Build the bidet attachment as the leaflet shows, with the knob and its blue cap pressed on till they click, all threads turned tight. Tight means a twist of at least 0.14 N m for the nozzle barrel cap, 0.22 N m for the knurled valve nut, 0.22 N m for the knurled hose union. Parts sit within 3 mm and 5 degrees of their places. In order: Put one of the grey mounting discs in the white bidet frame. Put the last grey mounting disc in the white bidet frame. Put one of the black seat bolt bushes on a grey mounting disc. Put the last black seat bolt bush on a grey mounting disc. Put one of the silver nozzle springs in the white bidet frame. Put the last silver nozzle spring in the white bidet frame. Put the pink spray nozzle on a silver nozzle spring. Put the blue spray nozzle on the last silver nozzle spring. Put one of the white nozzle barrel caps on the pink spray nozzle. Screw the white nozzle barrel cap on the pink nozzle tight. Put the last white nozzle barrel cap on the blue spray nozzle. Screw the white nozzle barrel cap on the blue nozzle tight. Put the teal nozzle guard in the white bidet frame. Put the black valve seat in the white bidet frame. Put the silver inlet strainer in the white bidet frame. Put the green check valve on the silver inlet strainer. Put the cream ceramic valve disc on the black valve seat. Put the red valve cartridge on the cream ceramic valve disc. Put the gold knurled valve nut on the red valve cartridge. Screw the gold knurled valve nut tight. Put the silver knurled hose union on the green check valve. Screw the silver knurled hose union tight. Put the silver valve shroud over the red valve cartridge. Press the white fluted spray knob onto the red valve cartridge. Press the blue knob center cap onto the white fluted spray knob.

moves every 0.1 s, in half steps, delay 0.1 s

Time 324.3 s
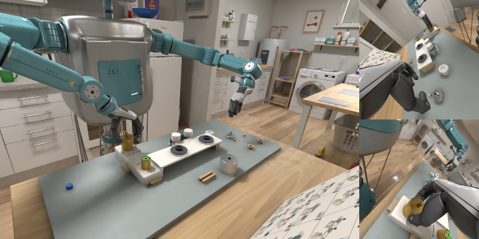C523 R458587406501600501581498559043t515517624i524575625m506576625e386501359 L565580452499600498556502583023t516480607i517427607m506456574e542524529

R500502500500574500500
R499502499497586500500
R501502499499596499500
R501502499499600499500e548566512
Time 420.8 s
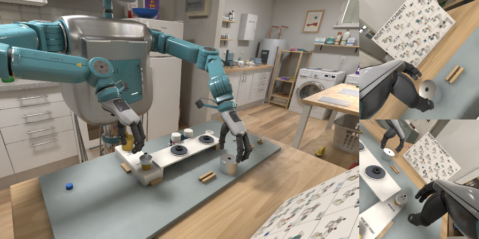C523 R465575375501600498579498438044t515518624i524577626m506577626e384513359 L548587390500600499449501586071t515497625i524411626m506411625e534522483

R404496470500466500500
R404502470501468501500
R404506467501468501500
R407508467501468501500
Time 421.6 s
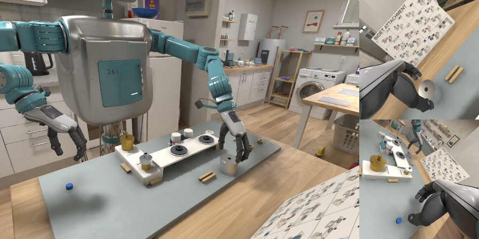C523 R428577363503600500598497478044t515518624i524577626m506577626e336509376 L547587390501600499449501586071t515497625i524411626m506411625e534522483

R487512496500494503500
hold
hold
hold
hold
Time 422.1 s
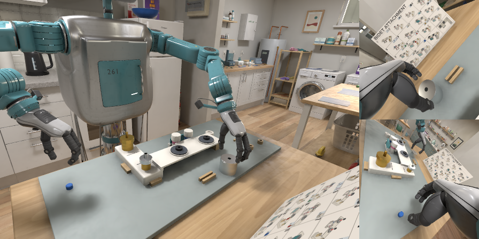C523 R425579362501600500598499482044t515518624i524577626m506577626e334509378 L547587390501600499449501586071t515497625i524411626m506411625e534522483

L503508500
L503518500
L500524500
L500526500
L500522500
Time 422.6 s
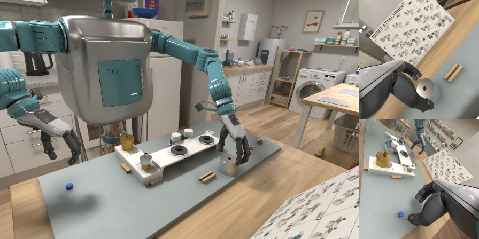C523 R426579362501600500598499482044t515518624i524577626m506577626e334509378 L548591390501600499450501586071t515497625i524411626m506411625e533524483

L500516500
L500508500
L500506500
hold
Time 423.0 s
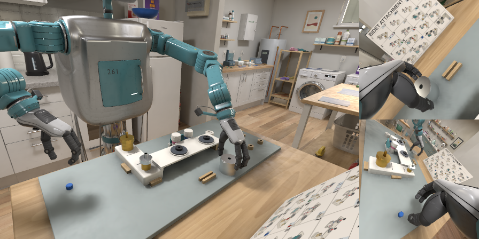C523 R426579362501600500598499482044t515518624i524577626m506577626e334509378 L548594390501600499449501586071t515497625i524411626m506411625e532526482

hold
hold
Lt500497500i500503500m500505500
hold
Lt500497500i500503500m500505500
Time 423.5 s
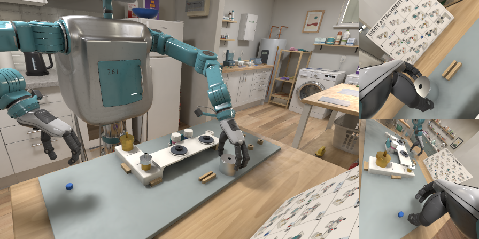C523 R426579362501600500598499482044t515518624i524577626m506577626e334509378 L548595390501600499449501586070t515496625i524411626m506411625e532527482

Lt500497500i500504500m500505500
Lt500497500m500505500
Lt500497500i500504500m500505500
Lt500497500i500504500m500505500
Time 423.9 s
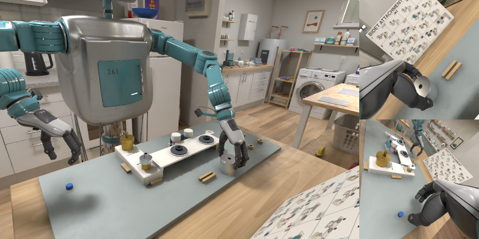C523 R426579362501600500598499482044t515518624i524577626m506577626e334509378 L548595390501600499449501586060t516492625i524416626m506419626e532527482

Lt499497500i500505500m500505500
Lt499501500i500505500m501500500
Li500505500
Li500505500
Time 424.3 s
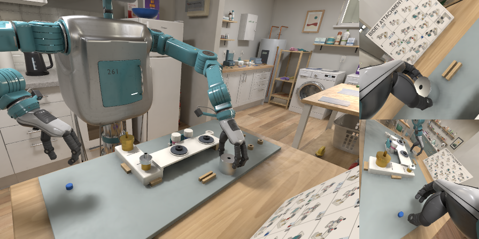C523 R426579362501600500598499482044t515518624i524577626m506577626e334509378 L548595390501600499449501586055t515492625i524421626m506422626e532527482

Lt500499500i500501500m500502500
Lt501494499i499502499m500504499
Lt501489499i499503499m499506498
L500492500t501489499i499505499
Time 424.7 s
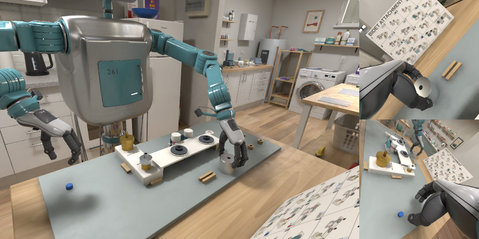C523 R426579362501600500598499482044t515518624i524577626m506577626e334509378 L548595390501600499449501586054t515492624i524423625m507422625e532527482

L500478500t500488500i500507500m500506499e506482503
L493460501i500507499m500507499e510472507
L479444504e514468512
L455436508500502500500m500506499e515466516
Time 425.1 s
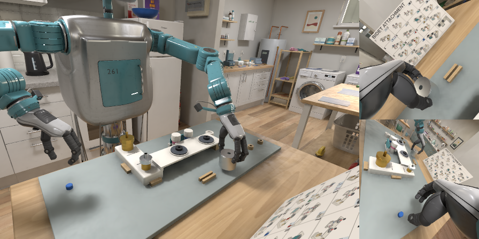C523 R426579362501600500598499482044t515518624i524577626m506577626e334509378 L546589391501600499449501586053t515491625i524424625m506423625e533523483

L431436512500504500500e514466514
L414442514e510470510
L404450515501502501500e504476501
L398460515501504501500e500480494
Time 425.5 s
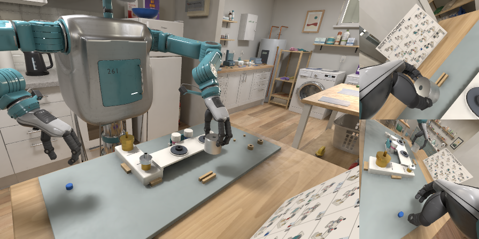C523 R426579362501600500598499482044t515518624i524577626m506577626e334509378 L531576394501600498451502587053t515492625i524425625m507424625e536516486

L395466515e493484482
R500500500 L394472517e489488477
L394474517500502500500e485490470
L392480518501504501500e479492464
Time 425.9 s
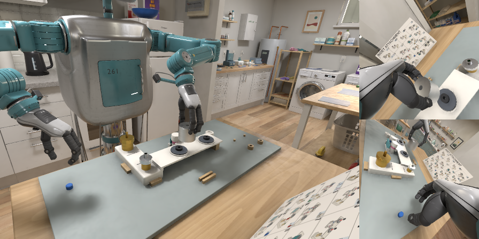C523 R426579362501600500598499482044t515518624i524577626m506577626e334509378 L508568397501600498452502588053t515492625i524424625m507424625e535513483

L392484518501504501500e472496457
L392486515500504500500e467494451
L391490517
L391492517503502500500
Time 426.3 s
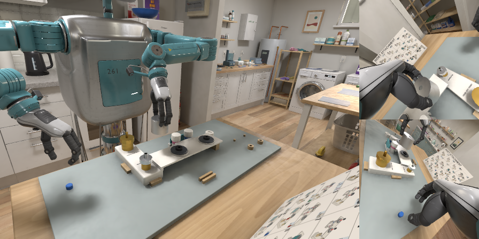C523 R426579362501600500598499482044t515518624i524577626m506577626e334509378 L485565401501600498455502589053t515492625i524425625m507424625e530512475

L391496517501504501500
L402504517
L422510514500502500500
L448516509e466520474
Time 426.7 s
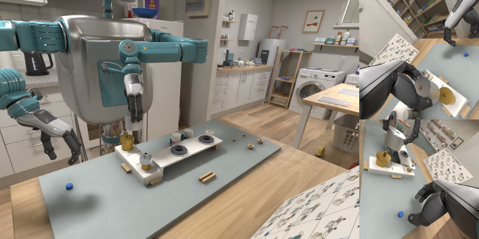C523 R426579362501600500598499482044t515518624i524577626m506577626e334509378 L463565405500600498456502590053t515492625i524425625m507424625e519513463

L475518502e482530490
L493514501e494526500
hold
hold
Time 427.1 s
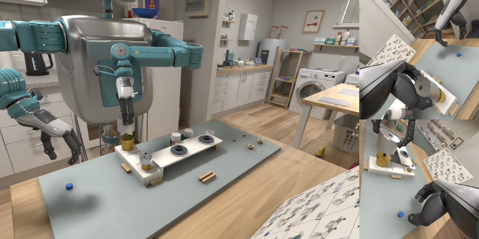C523 R426579362501600500598499482044t515518624i524577626m506577626e334509378 L458568406501600498457502590053t515492625i524425625m507424625e514518460

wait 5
L501502499
L503504494
L503508494
L501510499
